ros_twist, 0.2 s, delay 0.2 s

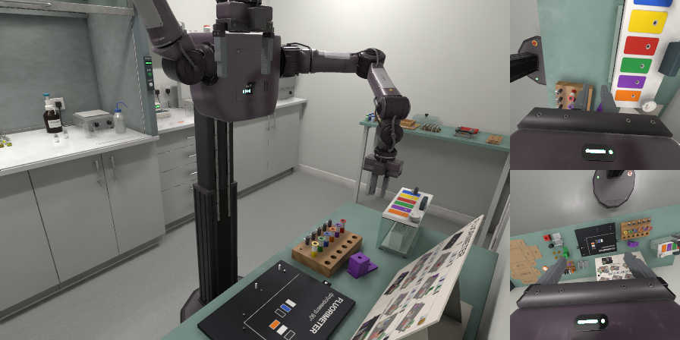R 392 -266 587, 0 0 -100, 0 100 0, 110. L 500 237 179, 0 0 -100, 99 15 0, 22. Base. Camera 904 -712 639, -68 63 -38, 68 74 2

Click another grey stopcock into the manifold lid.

right_twist: {linear: {x: 0.000, y: -0.002, z: 0.000}, angular: {x: 0.00, y: 0.00, z: 0.00}}
right_gripper: {position: 0.110}
left_twist: {linear: {x: -0.080, y: -0.220, z: -0.047}, angular: {x: -0.01, y: 0.00, z: -0.03}}
left_gripper: {position: 0.022}
cmd_vel: {linear: {x: 0.000, y: 0.000}, angular: {z: 0.00}}
